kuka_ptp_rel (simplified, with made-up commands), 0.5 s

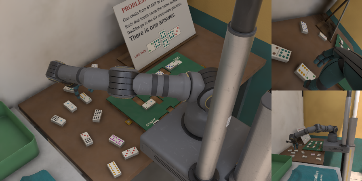R joints -52 79 -53 58 20 74 108, 541 132 41, 0 0 -100, -1 -100 0, 46, tips 13 10 104, 18 68 105, 4 69 105. Torso joints 585. Base. Camera -298 670 1017, 51 -50 -70, -70 -71 0

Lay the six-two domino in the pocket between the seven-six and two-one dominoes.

PTP_REL {A1 -0.11, A2 -0.07, A3 0.02, A4 0.34, A5 -0.01, A6 -0.21, A7 -0.04}
GRIP(45.7)
